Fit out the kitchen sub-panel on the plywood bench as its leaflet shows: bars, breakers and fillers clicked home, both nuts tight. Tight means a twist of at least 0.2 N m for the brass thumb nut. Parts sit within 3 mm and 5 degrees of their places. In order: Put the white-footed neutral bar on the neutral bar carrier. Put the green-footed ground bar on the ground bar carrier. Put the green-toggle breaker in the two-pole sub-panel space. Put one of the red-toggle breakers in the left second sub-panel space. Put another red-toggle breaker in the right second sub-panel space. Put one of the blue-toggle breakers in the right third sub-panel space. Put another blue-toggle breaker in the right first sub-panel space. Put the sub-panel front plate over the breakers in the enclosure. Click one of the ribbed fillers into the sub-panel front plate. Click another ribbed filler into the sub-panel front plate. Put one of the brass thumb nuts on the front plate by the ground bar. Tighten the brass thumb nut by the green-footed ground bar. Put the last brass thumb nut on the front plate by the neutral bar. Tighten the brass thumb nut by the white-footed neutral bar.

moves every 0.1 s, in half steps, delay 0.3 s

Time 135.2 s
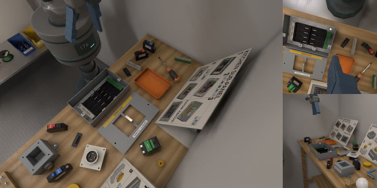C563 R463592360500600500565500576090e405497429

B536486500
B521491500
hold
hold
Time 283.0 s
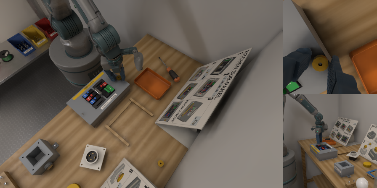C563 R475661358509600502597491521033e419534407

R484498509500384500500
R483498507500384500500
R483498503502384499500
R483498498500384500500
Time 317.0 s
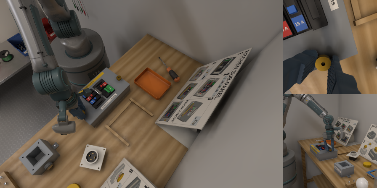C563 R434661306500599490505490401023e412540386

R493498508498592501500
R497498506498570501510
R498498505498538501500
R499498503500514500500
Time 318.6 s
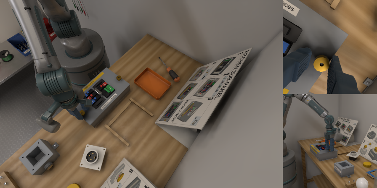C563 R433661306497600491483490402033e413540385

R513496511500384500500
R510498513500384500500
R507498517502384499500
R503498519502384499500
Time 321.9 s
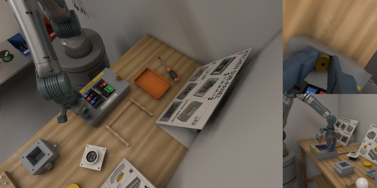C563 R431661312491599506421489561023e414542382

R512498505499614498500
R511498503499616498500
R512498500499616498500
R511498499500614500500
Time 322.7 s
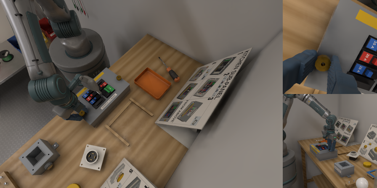C563 R436661312506599508568490572023e412541382

R501498493500614500500
R499498494500614500500
R496498493499616498500
R494498494497616499500
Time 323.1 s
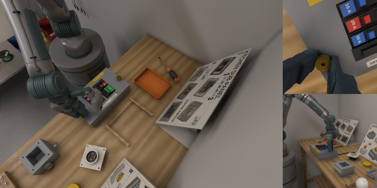C563 R437661309509600500600491497023e411540384

R493498495497614499500
R492498498497614499500
R491498500497616499500
R490498503497616499500
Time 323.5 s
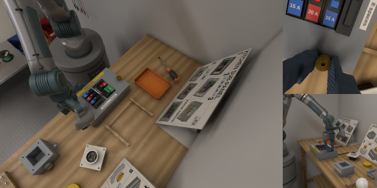C563 R436661307506600493564491424023e412540386

R489498504497614499500
R490498508497614499500
R491498509498612501500
R493498508498594501500
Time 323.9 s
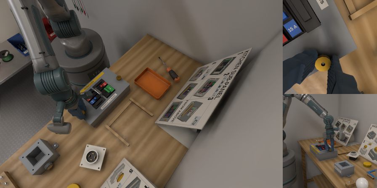C563 R433661307498600490486490401023e413540386

R496498509498570501510
R498498505498538501500
hold
R501498502500502500500
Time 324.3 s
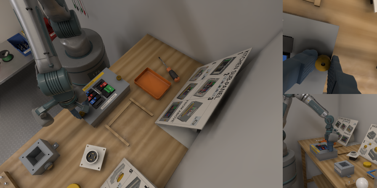C563 R431661308492599494424490436023e414540385

hold
hold
hold
R500496500500478500500
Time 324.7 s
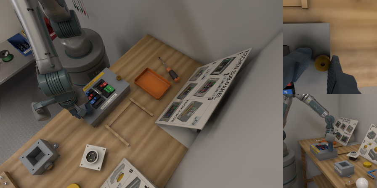C563 R431661308491599495417489446033e414540385

R501494497500456500500
R503496494500424500500
R510496492498398501500
R513498495498386501500
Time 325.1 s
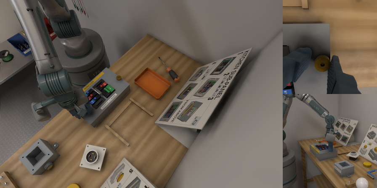C563 R431661307492599494422490438033e413540385

R516496500500384500500
R515496503500384500500
R516496505500384500500
R514498508500384500500
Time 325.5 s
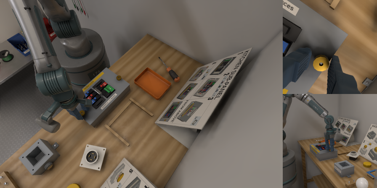C563 R433661306496599490473489404033e413540386

R513498511500384500500
R510498513502384499500
R509496516502384499500
R505498518502382499500
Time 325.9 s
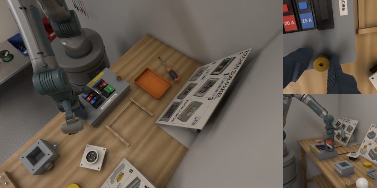C563 R436661307504600491554491416033e412540386

R502498520500382500500
R499498519500384500500
R496498518502384499500
R493498516503384501500
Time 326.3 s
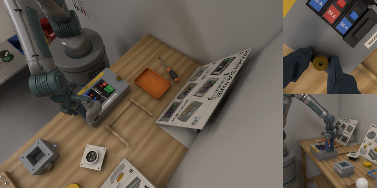C563 R438661310509600500599491496033e412540384

R487498514501384502500
R486498512500384500500
R485496510500384500500
R485496506501384502500
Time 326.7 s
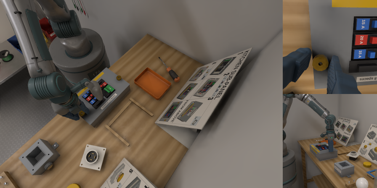C563 R437661312507599507576490564033e412541383

R484498504501384502500
R484498500501384502500
R484498495501384502500
R486496492500384500500
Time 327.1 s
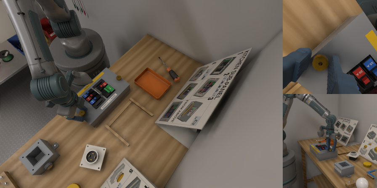C563 R434661314498599510492490599033e413541382

R490498490500388500500
R495498491500406500500
R501498493499428503467
R503498496498460501500
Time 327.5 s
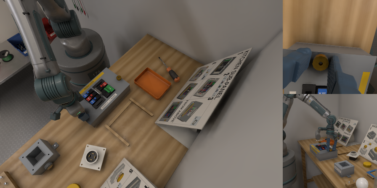C563 R431661312492599507427489567033e414541382

hold
R501496502500500500500
hold
R499496503
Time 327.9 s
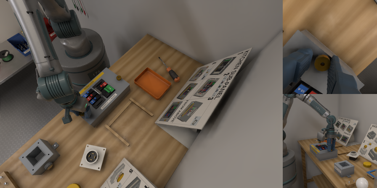C563 R431661310489599502403489519024e414541383

hold
hold
R500496504500526500500
R502496508500556500500
R504498511497584499500
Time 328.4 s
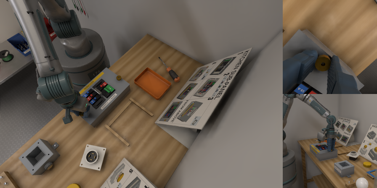C563 R431661310489599503403489520023e414541383

R507498512497602499500
R509498511500612500500
R510498510502614499500
R511498508499616498500
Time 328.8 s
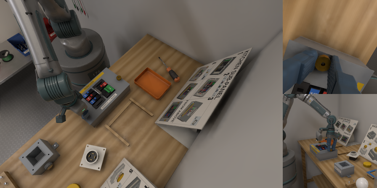C563 R431661312491599506421489561023e414542382

R512498505499616498500
R511498503499614498500
R512496500499614498500
R511496499499614498500
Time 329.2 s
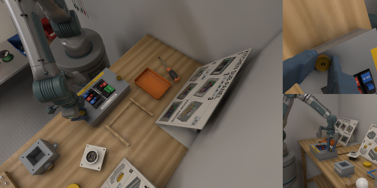C563 R434661313499599510503490599023e413542381

R510496497499616498500
R507496496499616498500
R506496494499614498500
R503496494500614500500
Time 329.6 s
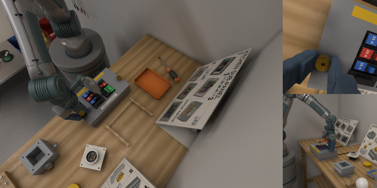C563 R436661312507600507576490565023e412541382

R501496493500616500500
R499496494499616498500
R496496493497616499500
R494496494497614499500
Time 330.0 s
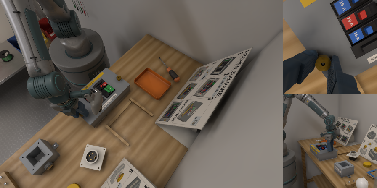C563 R437661309509600499599491487023e412540384

R494496497498614501500
R492496498499614498500
R491496500497616499500
R489496501498616501500
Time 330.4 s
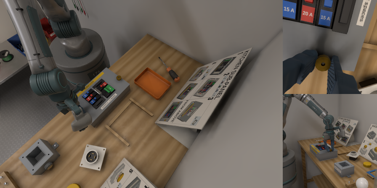C563 R436661307506600493565491424023e412540385

R489496504498616501500
R490496508497614499500
R491496509497610499500
R493496508500594500500
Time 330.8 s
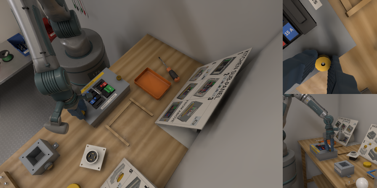C563 R433661307497599491476490403023e413540386

R496496509500572500510
R498496505500540500500
hold
hold
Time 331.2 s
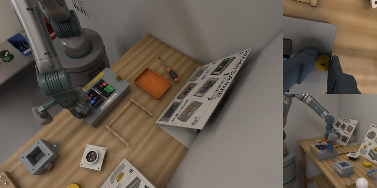C563 R431661308491599494420489440023e414540385

hold
hold
R500498500498480501500
R500496496500456500500
R503496494500424500500
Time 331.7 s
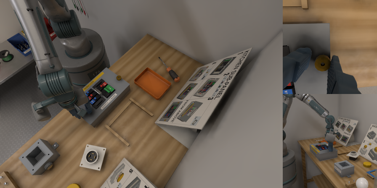C563 R431661308491599495417489446033e414540384

R510496492500398500500
R514498497500384500500
R515498498500382500500
R517496502500382500500
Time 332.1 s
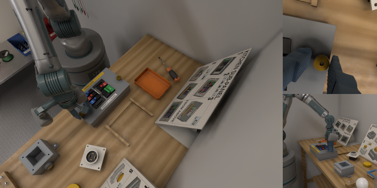C563 R432661306493599492445490417033e413540385

R516496505500382500500
R515496510500382500500
R511498512500382500500
R510498515501382497500
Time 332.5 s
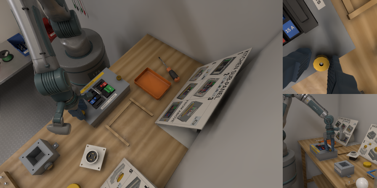C563 R435661306501600491526491404033e412540385

R509498516502382499500
R505498518500382500500
R502498520500380500500
R497498520502382499500
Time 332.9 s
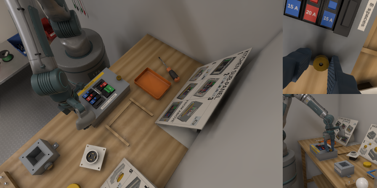C563 R437661308509600496590490457033e412540385

R495498519503382501500
R491498517501382502500
R489496513500382500500
R486496512503382501500
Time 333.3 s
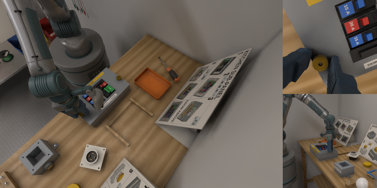C563 R438661311509600503595490531033e412541384

R484498509503382501500
R484498504501382502500
R485498502500386500500
R487498498500404500500
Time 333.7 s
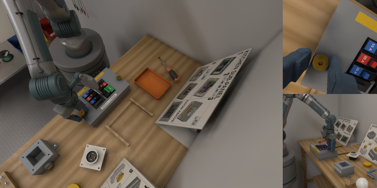C563 R435661314502599510528489595033e413542382

R493498495500428500467
R495498496499460503500
hold
R499498503500500500500
